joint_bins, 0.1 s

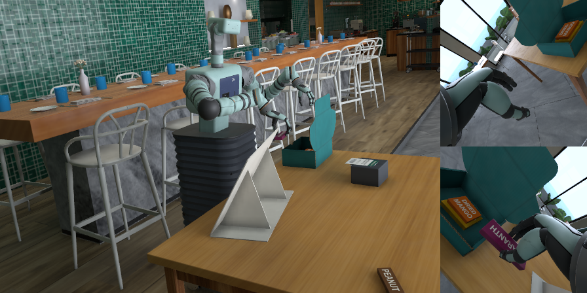R joints 64 62 -63 133 66 -95 106, 444 -138 168, 7 1 -100, 98 17 7, 30, tips 13 16 105, 18 59 105, 3 59 105. L joints -5 54 28 138 95 -100 42, 360 362 203, 8 -2 -100, -96 25 -8, 50, tips 12 -8 105, 18 -70 105, 4 -70 105. Torso joints 251. Base. Camera 1262 -1846 642, -54 80 -26, 84 54 -10

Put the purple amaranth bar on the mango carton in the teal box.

137 111 121 114 131 120 138 50 128 128 128 128 128 128 128 128 128 128 128 128 128 128 128 128 158 128 128 128 128 128 128 128 128 128 128 128 128 128
